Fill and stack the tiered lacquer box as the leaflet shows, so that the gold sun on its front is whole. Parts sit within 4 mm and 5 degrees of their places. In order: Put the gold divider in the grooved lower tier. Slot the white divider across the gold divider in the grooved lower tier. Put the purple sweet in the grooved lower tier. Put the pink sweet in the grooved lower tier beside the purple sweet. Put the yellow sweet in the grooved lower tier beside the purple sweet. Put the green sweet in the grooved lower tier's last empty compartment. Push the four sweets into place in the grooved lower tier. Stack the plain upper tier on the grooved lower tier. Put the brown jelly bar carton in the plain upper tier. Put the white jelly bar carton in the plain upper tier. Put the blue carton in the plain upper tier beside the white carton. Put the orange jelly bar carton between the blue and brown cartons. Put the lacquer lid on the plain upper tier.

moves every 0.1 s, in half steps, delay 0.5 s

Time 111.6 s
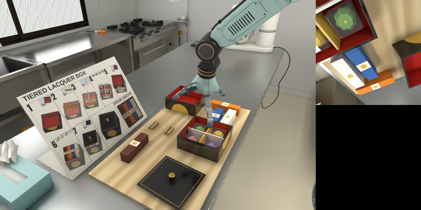C529 R537609434499598519493481598142t500391627i595555629m404556629e592496378

R503530503
R500522500
R500516500
R500514500
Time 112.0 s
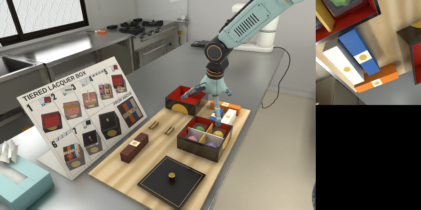C529 R546614441499598519493481598142t500391627i595555629m404556629e593496381

R500510497
R500506497
R498504496
R500502494
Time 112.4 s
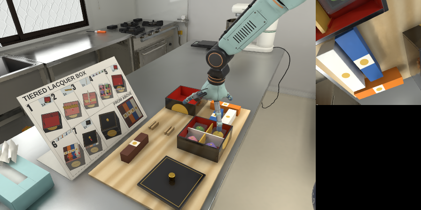C529 R547620442499598519493481598142t500391627i595555629m404556629e591498384

R500486497
R496470499
R470468496
R444480492
